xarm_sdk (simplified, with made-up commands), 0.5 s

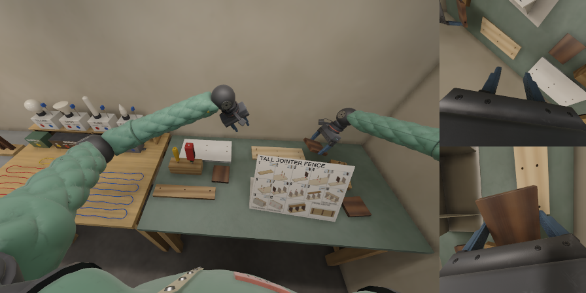R 816 -503 164, -12 37 -92, 99 11 -8, 100. L 737 -60 356, 28 -40 -87, -23 85 -47, 48. Base. Camera 146 1 858, 67 5 -74, 7 -100 0
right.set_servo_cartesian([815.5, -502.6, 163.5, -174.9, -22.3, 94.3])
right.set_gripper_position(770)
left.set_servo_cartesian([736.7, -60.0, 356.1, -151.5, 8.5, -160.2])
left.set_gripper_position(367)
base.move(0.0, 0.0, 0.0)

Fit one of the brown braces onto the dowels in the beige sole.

right.set_servo_cartesian([763.9, -366.7, 226.6, -176.6, -38.5, 110.5])
right.set_gripper_position(692)
left.set_servo_cartesian([703.3, -209.1, 334.7, -137.4, 1.1, -151.6])
left.set_gripper_position(344)
